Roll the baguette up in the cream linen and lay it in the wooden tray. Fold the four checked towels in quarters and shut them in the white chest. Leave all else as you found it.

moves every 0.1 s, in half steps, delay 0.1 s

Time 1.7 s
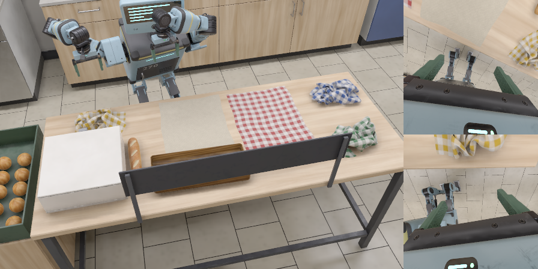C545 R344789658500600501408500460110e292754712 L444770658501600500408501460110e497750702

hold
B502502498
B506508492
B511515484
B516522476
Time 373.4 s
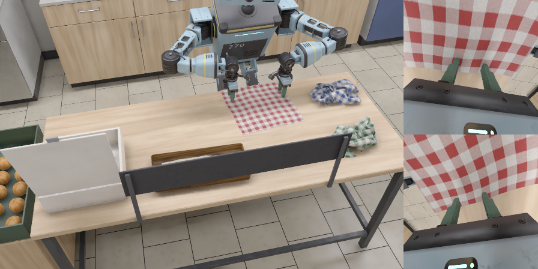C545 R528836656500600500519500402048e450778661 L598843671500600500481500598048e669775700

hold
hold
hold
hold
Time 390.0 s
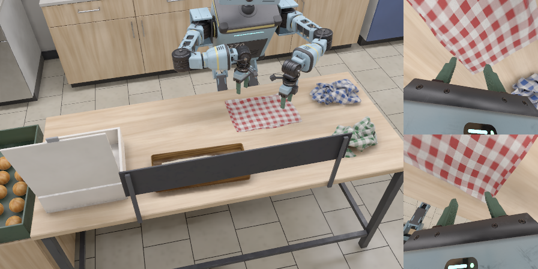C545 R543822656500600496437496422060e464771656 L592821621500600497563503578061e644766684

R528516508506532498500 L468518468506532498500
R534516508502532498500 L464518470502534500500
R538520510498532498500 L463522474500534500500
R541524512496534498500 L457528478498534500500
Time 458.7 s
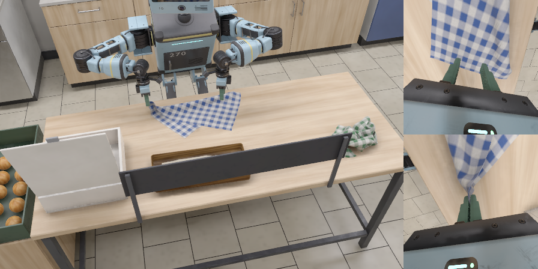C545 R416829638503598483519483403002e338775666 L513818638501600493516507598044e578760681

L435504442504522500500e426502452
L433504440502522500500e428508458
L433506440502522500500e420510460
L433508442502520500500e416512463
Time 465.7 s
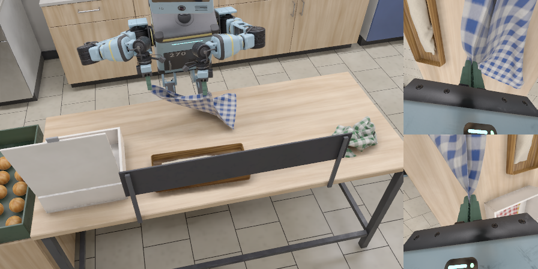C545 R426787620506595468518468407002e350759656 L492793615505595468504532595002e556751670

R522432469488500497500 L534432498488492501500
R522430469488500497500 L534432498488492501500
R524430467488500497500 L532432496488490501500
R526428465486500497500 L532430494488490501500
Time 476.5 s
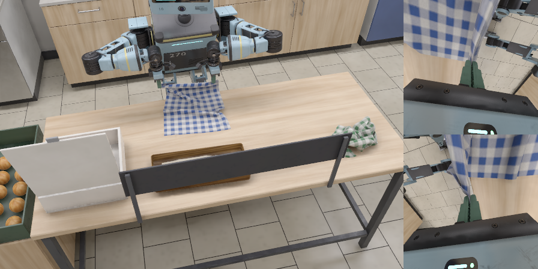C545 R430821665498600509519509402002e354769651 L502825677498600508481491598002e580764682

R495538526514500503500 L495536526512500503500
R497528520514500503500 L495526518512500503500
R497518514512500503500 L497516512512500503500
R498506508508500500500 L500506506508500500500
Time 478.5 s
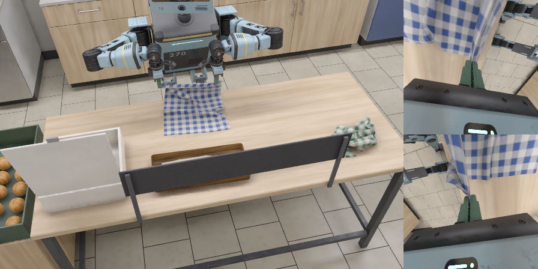C545 R433807648499600506519506402002e356763650 L506813662498600506481494598002e581760683

R506442454482500497500 L508444458484500497500
R508440454482500497500 L510444458484500497500
R508440456484500497500e512468501 L510442458482500495500e494464508
R508440456484500499500e512466503 L508444458482500495500e492464506
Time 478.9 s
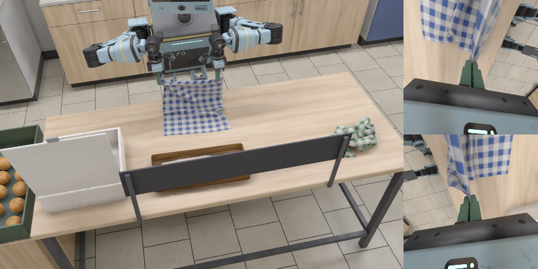C545 R435793637502600492519492402002e358758650 L508800651501600492480508598002e580754684

R506440456482502497500 L508442458484500495500e492468506
R508440456482500497500 L510442458484500495500
R506438458482500497500 L510440458482500497500
R506438458482500497500 L508438460482500497500
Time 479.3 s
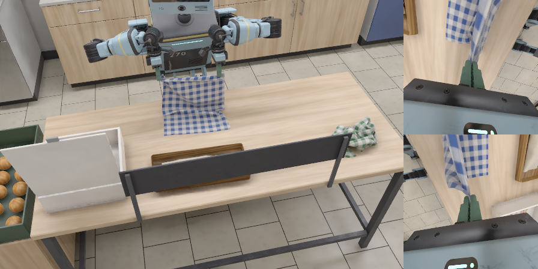C545 R437780628504598480519480404002e361751650 L509787642504598480481520596002e578747685

R508436458480500497500 L508436460482500495500
R506438460482500497500 L508436460482500495500
R506436460482500497500e514470505 L510436458482500495500e490470507
R506438460482500497500e514470507 L510438460482500497500e489470509
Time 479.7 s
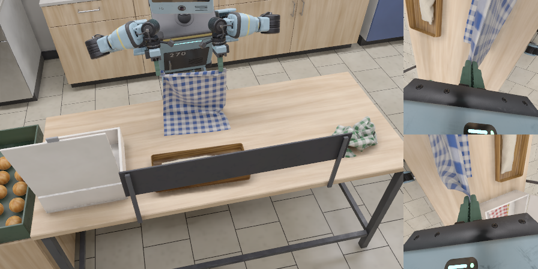C545 R439766619507595468519467407002e364746650 L511773633506594468482533593002e575742685

R506438460480502497500 L510440460482500497500
R506442460480502497500 L508444462482500495500
R506442460482500497500 L508442460482500495500
R506442462484500497500 L508444462484500497500
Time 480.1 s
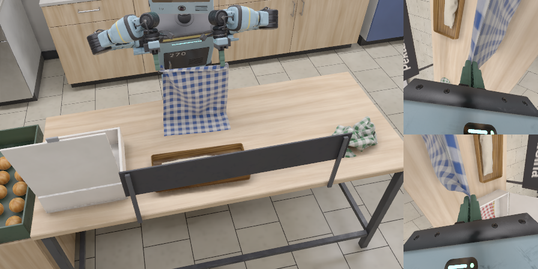C545 R440753611509589456517455413002e368741651 L513760625508589456483545588002e573736687

R506442462484500497500 L510442462484498497500
R506442462484500497500 L510442462484498497500
R506444462484500497500e518474505 L508444464484500497500e484476505
R506446462484502497500 L508446464484500495500
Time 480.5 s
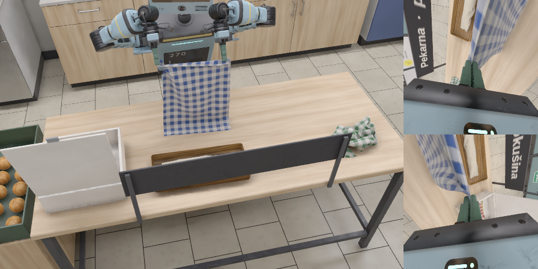C545 R442740603511584446516445418002e372736651 L514747617510584446484555582002e569733687

R506448464484502497500 L508450464484500495500
R506454464484500497500 L508454464486500497500
R506458462484500497500 L510458462484500497500
R504464464484500497500 L508464464484500497500
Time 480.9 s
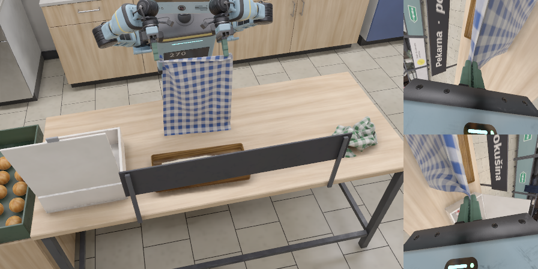C545 R443729595513577438515436424002e376732652 L516736609512577437485564576002e565729687

R506468466488500499500 L508468466488500497500
R504472468492502500500 L508472470492498498500
R506476468494502500500 L508476470
R506478470494500500500 L508478470496500498500
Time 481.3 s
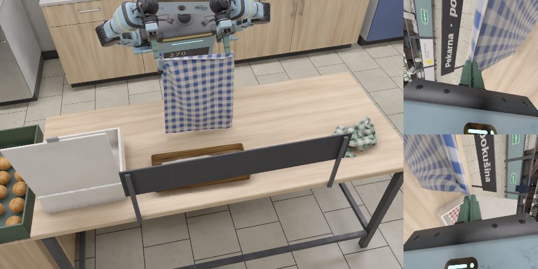C545 R445723588514572432514431429002e380730652 L517730602513572432486569571002e562727686

R504480470494500500500 L508480470494500500500
R504482470494502498500 L506482470494500500500
R504486472494502498500 L506488472494500498500
R504492472494500500500 L508494472e488496497
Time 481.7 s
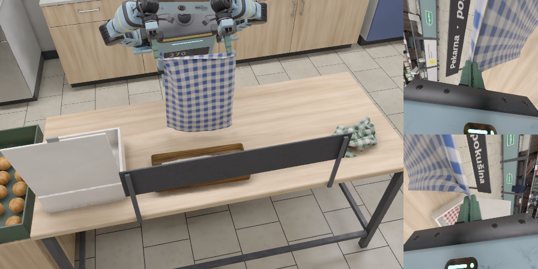C545 R446719583514570430513429431002e385728652 L518726597513570430487571569002e558726684

R504498472 L508498472496498500500
R504500470 L508500472
R504502470 L508504470
R504504468 L508504470
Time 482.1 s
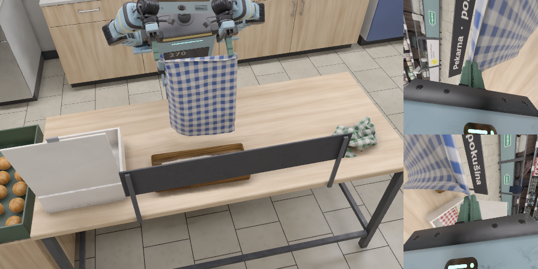C545 R447717576515568429514427433002e389728651 L520725590514568428487573567002e555726683

R504504470e520496501 L508504470
R504504470 L508504472
R504502472 L508504472
R503504474 L507504474
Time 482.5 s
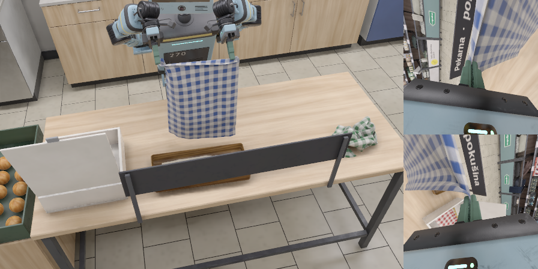C545 R448718571515569429514427433002e394728651 L521725585514568428487573567002e551727680

R501504476 L505504476
R501502480 L505502480
R501502486 L503502486
R501502490 L504502492
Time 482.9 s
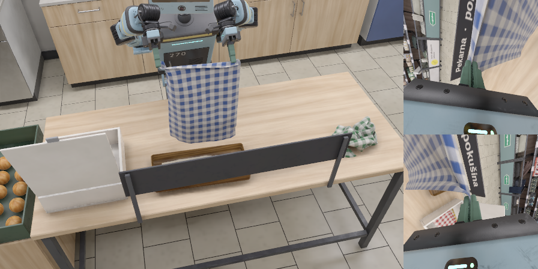C545 R449718566515569429514427433002e398728650 L522726580514568428487573567002e546728678

L502502496500500500500
hold
hold
hold
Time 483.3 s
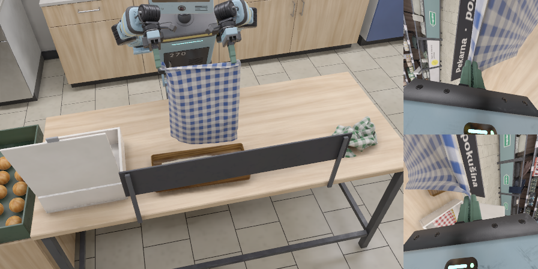C545 R450719565515569429514427433002e400728650 L522726579514568428487573567002e545728678

hold
hold
hold
hold
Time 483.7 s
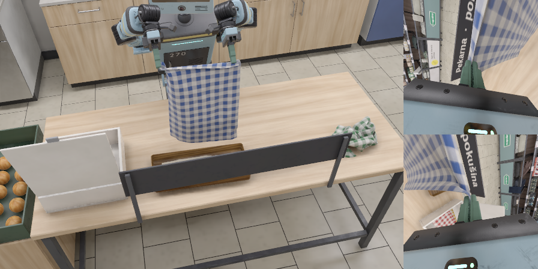C545 R450719565515568429514427433002e400728650 L522726579514568428487573567002e545728678

hold
hold
hold
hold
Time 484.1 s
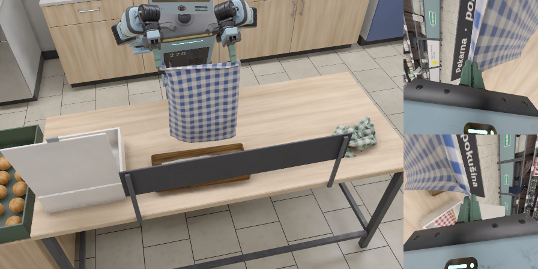C545 R449719565515568429514427433002e400728650 L522726579514568428487573567002e545728678

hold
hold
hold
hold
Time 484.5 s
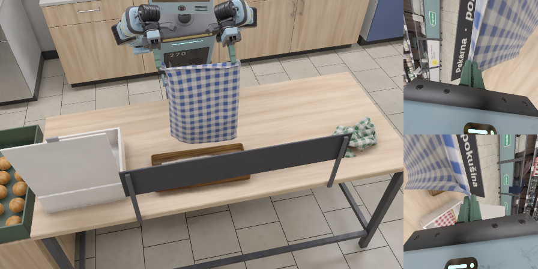C545 R449719565515568429514427433002e400728650 L522726579514568428487573567002e545728678

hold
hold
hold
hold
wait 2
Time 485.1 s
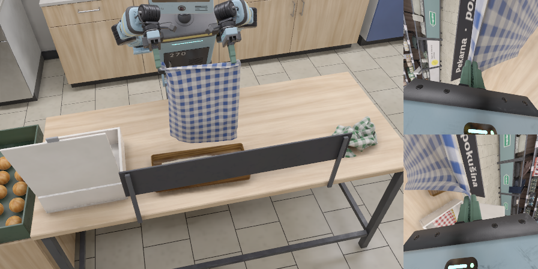C545 R449719565515568429514427433002e400728650 L522726579514568428487573567002e545728678

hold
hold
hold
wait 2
R498506498 L502508498
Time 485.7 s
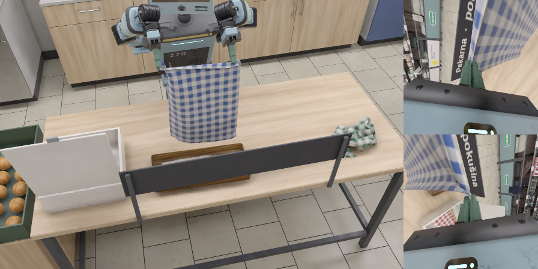C545 R449719565515568429514427433002e400728650 L522726579514568428487573567002e545728678

R498512494 L502514496
R500520492 L504522492
R501526490 L505526490
R498528492 L504528492
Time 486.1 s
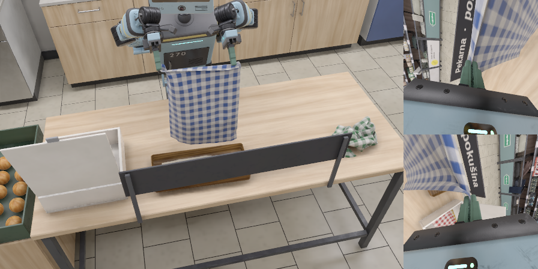C545 R450721564515568428514427433002e399729649 L522729578514568428487573567002e546729677

R498528494 L502526496
R498524502 L502524502
R495520510502502500500 L499522510502500500500e520502505
R495520516 L499520516504500500500
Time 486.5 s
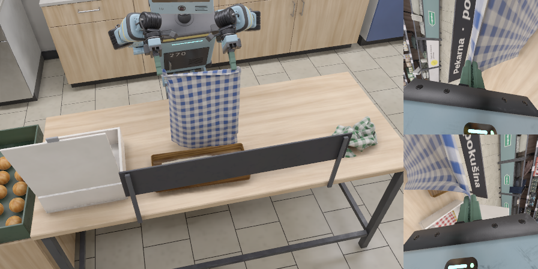C545 R450726564514568429514427433002e396732648 L522733578514568428487573567002e549732676

R495518520502500500500 L499518522
R493518522504500500500 L497518524504498500500
R493516524 L497516524
R493514524504502502500 L497514524504500500500
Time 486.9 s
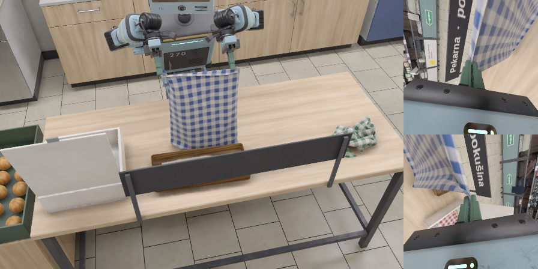C545 R449730568514570430514428431002e390734647 L521736582514570430487572568002e554732678

R493512526 L497514526
R494512528504500500500e474498507 L496514528504500500500
R492516532506500500500 L496516530504500502500
R490520536508500502500 L494522536508500502500
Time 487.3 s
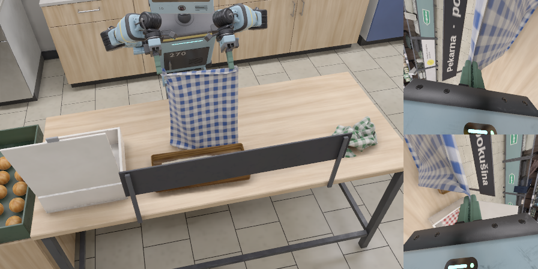C545 R448732574514571431514430430002e386734648 L520739588513571431487570570002e558732680

R492528538512500503500 L494528540512498503500
R490532542512502503500 L492532542514498503500
R490536545514502503500 L492536546514500501500
R489540549514500503500 L491540550514500501500e523504513
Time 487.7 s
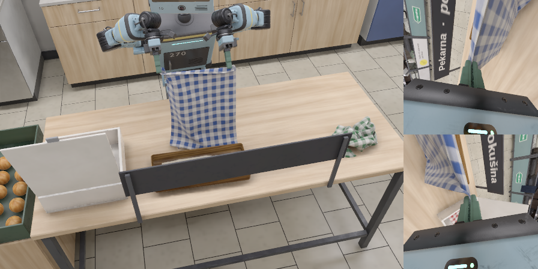C545 R446737582512576437515436425002e381735648 L518744596512577437485564575002e562733681

R489542551514500503500 L491542552514500503500
R489544551516500503500 L491542552514500503500
R489546551518500503500 L489546551516500503500
R489550553518500503500e474512505 L491550554518498503500
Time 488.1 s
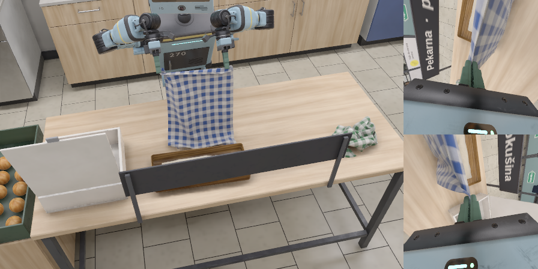C545 R444744592511582443516442420002e375738649 L517751606511581443485558580002e567735683

R489552555518500503500 L489552555518498503500
R487554557518500505500 L489554557518500503500
R487556557518500505500 L489556557520500505500
R489556557518500503500 L491556556520500505500e518514505
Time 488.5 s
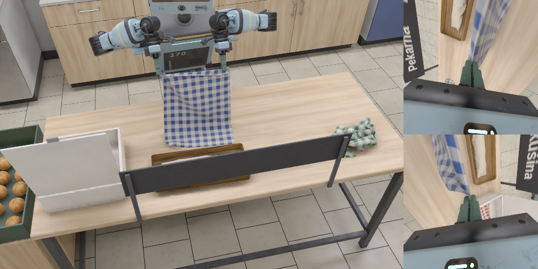C545 R441756605509589455518454413002e370742649 L514763619509589454483547587002e571738684

R489556555520502503500 L489554555518500503500
R489556555520502505500 L489552553518500503500
R489554553520500505500 L491552552518500503500
R489552551518500503500 L491552552518500503500
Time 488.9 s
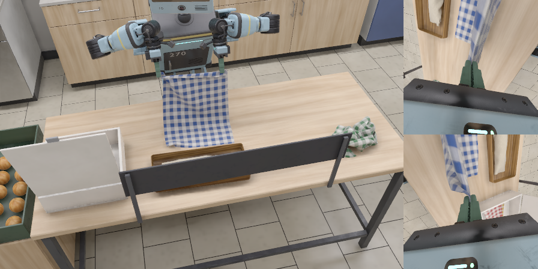C545 R439767616507594466518465408002e366746650 L512775631506594466482534592002e575742685

R489552553518500503500e482514505 L489552551518500503500
R489552551520500505500 L489550551518500503500
R489552551520500505500 L489552551520500503500
R489552549520500503500 L491552550520500503500e508520498
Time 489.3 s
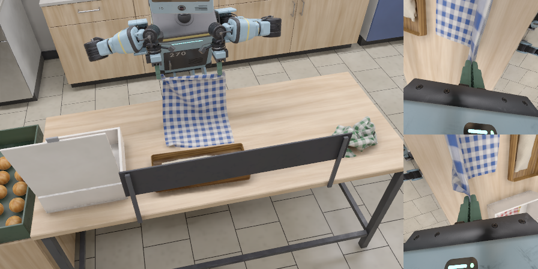C545 R437779628504598479519479404002e362750650 L510786642504598478481522596002e577746685

R489550549518500503500 L491550548518500503500e508516500
R489550547518500505500 L489548547518500503500
R491550548518500505500 L491550548518500503500
R491554548518500503500 L492552546516500505500
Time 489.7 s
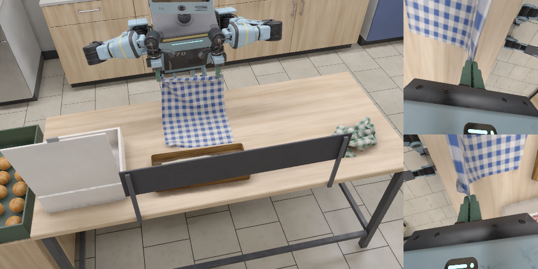C545 R435790638501600492519492402002e359755650 L507797653502600492481508598002e579751684

R491554548516500503500 L492552544516500503500
R489556547514500503500 L492554544516500503500
R490556545514500503500e490520503 L490554544514500503500
R492556546514500503500 L492554544514500503500
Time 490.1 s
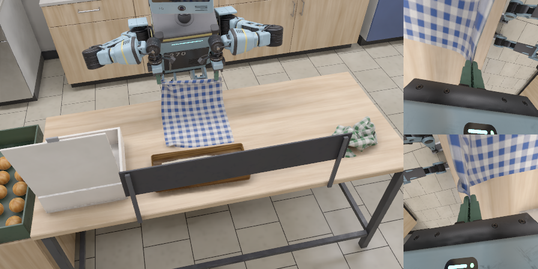C545 R433802648499600503519503402002e357761650 L506808662499600503481497598002e580757683

R492552544514500503500 L492548540514500503500
R492550542516500503500 L494546538514500503500e502522496
R492548538514500503500 L494542536514500503500
R492544536510500503500 L494538534510500503500
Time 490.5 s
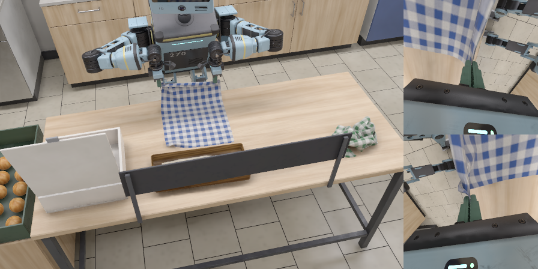C545 R431812657498599512519512403002e355766651 L504818670498599512481488597002e581763682

R492542534506500502500 L494536532
R494542534504500500500 L494536530504500500500
R494540534504500500500 L494534530504500500500
R492536530 L494530528504500500500
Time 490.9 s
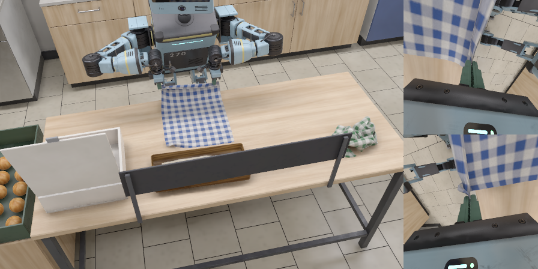C545 R430823665497598517519518403002e354771651 L503827678496598517481482597002e581768682

R495532526504500502500e498510500 L495524524504500500500
R497522520 L495518516504500500500
R497514512504500500500 L497512510
L500506506502500500500
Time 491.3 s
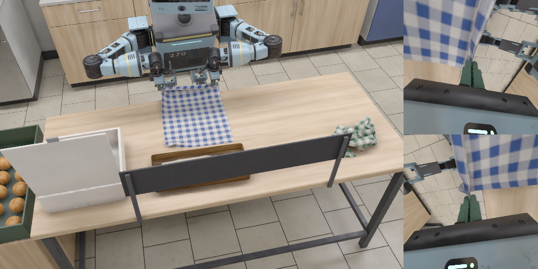C545 R429828670496598519519520404002e353774651 L502832682496598519481480596002e581772681

R498502502
hold
R500500500
hold
R500500500500500500514 L500500500500500500514
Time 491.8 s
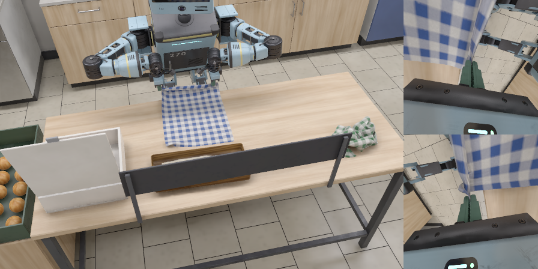C545 R429829671496598520519521404002e353775651 L501832683496598520481480596002e581773681

hold
hold
hold
R500500500500500500516 L500500500500500500516
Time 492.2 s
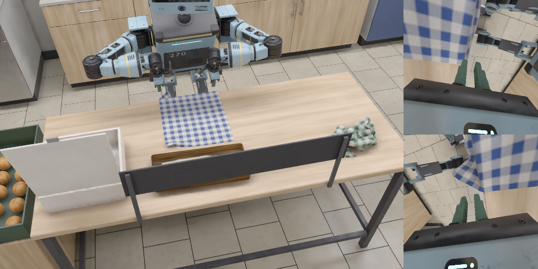C545 R428829671496598520519521404016e353775651 L502832683496598520481480596016e581773681

hold
R500500500500500500518 L500500500500500500518
hold
hold
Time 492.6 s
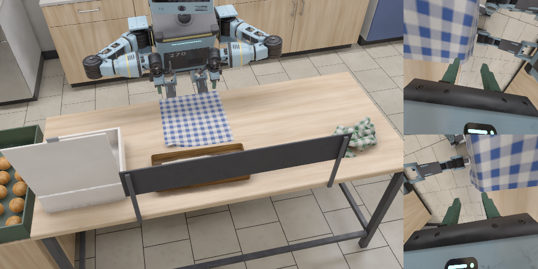C545 R428829671496598520519521404048e353775651 L502832683496598520481480596048e581773681

R500494496 L500494496
R503488490498500500500 L502484492498500500500
R503480482496500500500 L503474484
R505472476 L505466476496500500500
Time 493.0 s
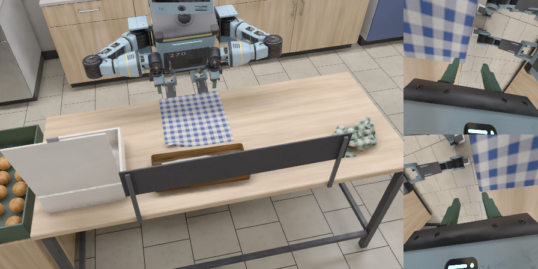C545 R429827669496598520519520404048e353774651 L502830682496598519481480596048e581772681

R506472470496500500500 L506468468
R508480466 L508476466498500500500e502478504
R508490458494500498500 L508486458494500500500
R509498448492500498500 L511496449490500497500
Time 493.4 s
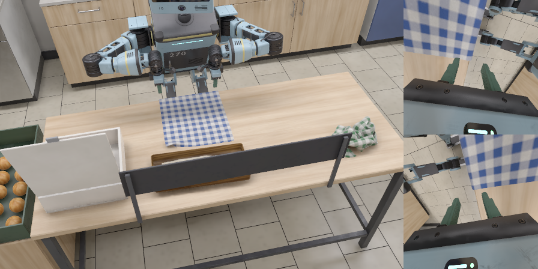C545 R430822663497598517519517403048e354771651 L503824675496598517481483597048e581768682

R511504439490500497500 L513502441490500497500
R514506431488500497500 L516502431490500497500
R512508431488500497500 L516504429490500497500
R511510437488500499500 L515504437488500497500
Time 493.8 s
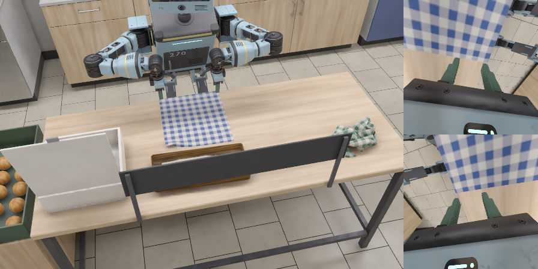C545 R433823649498600510519510402048e355772650 L506824661498600510481490598048e581767682

R511518445490500499500e515502491 L513512445490500497500
R511526451492502498500e510506493 L511522449492502500500e494506496
R508534454494504498500e508512494 L510532455494504500500e492508494
R506540458 L508538458
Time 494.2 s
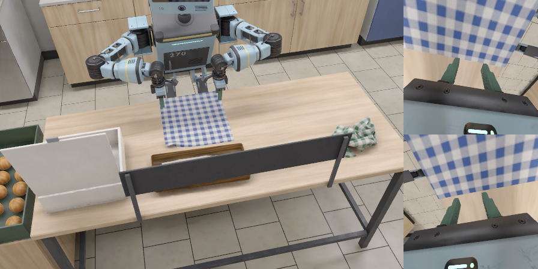C545 R435827638499600504518504402048e358773648 L509827650499600504482496598048e580768681

R506536468496502500500 L506538468496502500500
R503528478494504500500 L505530478494504500500
R503516488 L505516488
hold
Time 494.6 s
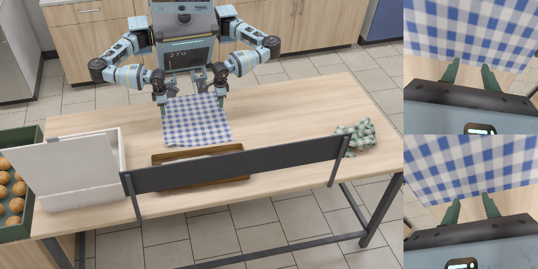C545 R436835631500600501516501401048e360776647 L510835642500600500484500599048e579772679

L500502500
R500500500
hold
L500500500
R502508502 L500508500
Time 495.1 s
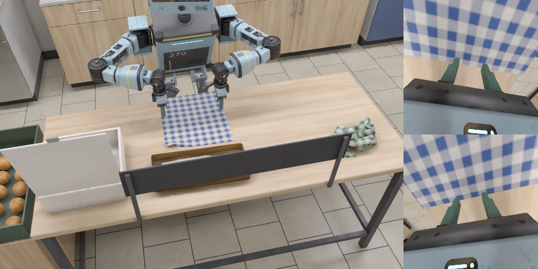C545 R436835630500600500516500401048e360777647 L510835642500600500484500599048e579772679

R504518502 L500518502
R506528502 L500528504
R506530502 L502530502
R504526502 L502526502
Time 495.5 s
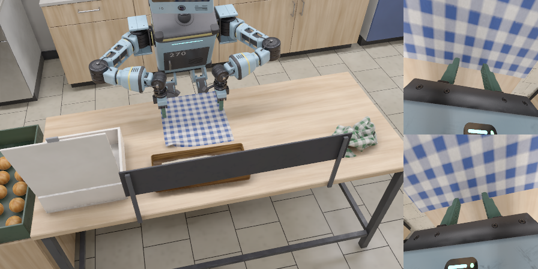C545 R437840631500600500516500401048e361778647 L510840643500600500484500599048e579774679

R500516500 L500516500
R500508500 L500508500
R500506500 L500506500
R500504500 L500504500
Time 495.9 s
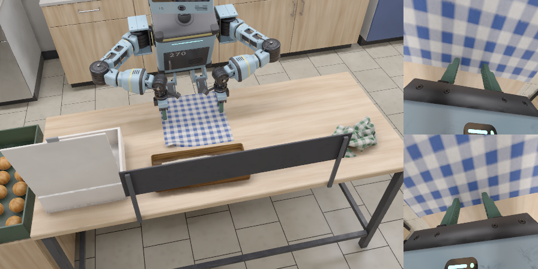C545 R437843631500600500516500401048e361781646 L510843643500600500484500599048e579777679

hold
hold
R500502500 L500504500
R500504500 L500506500
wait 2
R498504500500500500490 L500506500500500500490
R498504500500500500490 L502506500500500500490
